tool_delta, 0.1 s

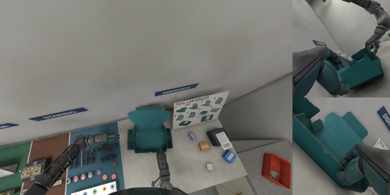R 102 856 -65, 11 90 43, -20 -41 89, 0, tips 16 43 121, 21 56 124, 4 53 123, -10 43 56. L -223 784 30, 68 72 15, -71 69 -15, 48, tips 15 -15 124, 23 -78 125, 6 -78 125, -10 -40 66. Base. Head 0 66. Camera 905, 0 91 41, 100 0 0

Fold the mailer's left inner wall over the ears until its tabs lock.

R508510503500500500500t502527485i498484492m501488493r500500500 L500500500t500500500i500500500m500500500r500500500 B500500500
